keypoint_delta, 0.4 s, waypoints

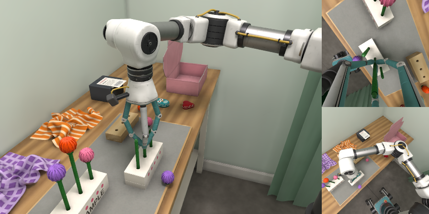R -52 435 529, -1 100 0, -18 0 98, 4, tips 0 -10 198, 6 4 198, -7 4 198. Camera 1362, 0 51 86, 100 1 0

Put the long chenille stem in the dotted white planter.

R500518501498501503500501495t500499500i501500500m499500500
